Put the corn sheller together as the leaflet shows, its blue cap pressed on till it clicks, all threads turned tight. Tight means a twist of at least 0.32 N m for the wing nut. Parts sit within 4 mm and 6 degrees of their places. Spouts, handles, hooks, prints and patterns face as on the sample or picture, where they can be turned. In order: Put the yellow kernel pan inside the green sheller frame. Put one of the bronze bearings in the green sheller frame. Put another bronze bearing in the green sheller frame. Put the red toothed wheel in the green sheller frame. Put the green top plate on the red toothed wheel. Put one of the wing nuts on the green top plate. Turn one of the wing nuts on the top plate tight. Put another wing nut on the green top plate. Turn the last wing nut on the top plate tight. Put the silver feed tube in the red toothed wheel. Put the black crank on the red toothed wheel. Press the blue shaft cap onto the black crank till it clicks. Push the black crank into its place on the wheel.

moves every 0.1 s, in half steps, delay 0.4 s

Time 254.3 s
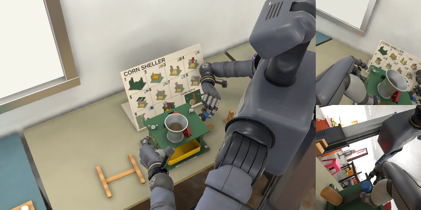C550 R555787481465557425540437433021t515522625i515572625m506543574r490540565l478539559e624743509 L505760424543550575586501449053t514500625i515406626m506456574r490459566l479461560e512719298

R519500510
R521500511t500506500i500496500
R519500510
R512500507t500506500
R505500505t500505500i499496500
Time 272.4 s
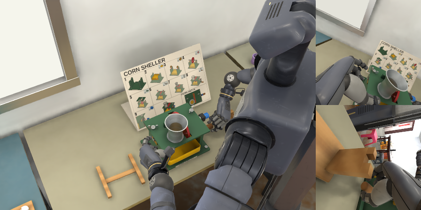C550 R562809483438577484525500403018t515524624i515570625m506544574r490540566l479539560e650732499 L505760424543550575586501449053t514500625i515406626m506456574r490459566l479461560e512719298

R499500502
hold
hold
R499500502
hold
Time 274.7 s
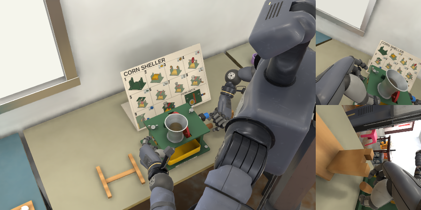C550 R564806484438577484525500403031t515515624i515579625m506544574r490540566l479539560e651731500 L505760424543550575586501449053t514500625i515406626m506456574r490459566l479461560e512719298

R515434502
R515432502e527462493
R513436503e527482475
R511452502e521500468
R509468502e512504474
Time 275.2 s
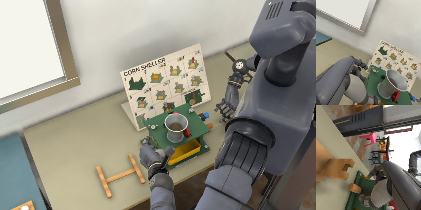C550 R570791486438577484525500403031t515515624i515579625m506544574r490540566l479539560e658720503 L505760424543550575586501449053t514500625i515406626m506456574r490459566l479461560e512719298

R502484501
hold
hold
hold
hold
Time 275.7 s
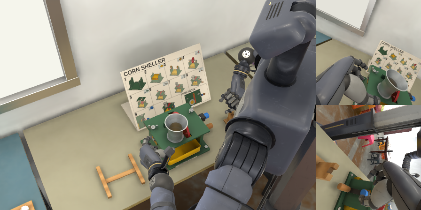C550 R573778486438577484525500403031t515515624i515579625m506544574r490540566l479539560e664715497 L505759424543550575586501449053t514500625i515406626m506456574r490459566l479461560e512719298

hold
hold
hold
hold
hold
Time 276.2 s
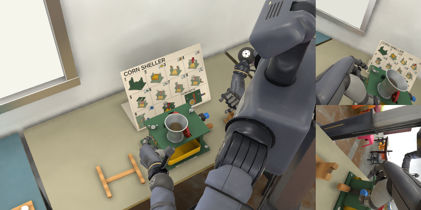C550 R573778486438577484525500403031t515515624i515579625m506544574r490540566l479539560e664715497 L505760424543550575586501449053t514500625i515406626m506456574r490459566l479461560e512719298

hold
hold
hold
hold
hold
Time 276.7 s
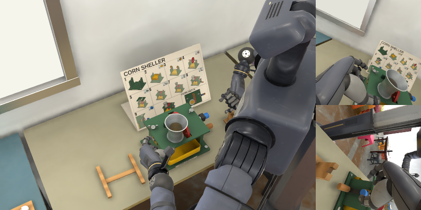C550 R573778486438577484525500403031t515515624i515579625m506544574r490540566l479539560e664715497 L505760424543550575586501449053t514500625i515406626m506456574r490459566l479461560e512719298

done
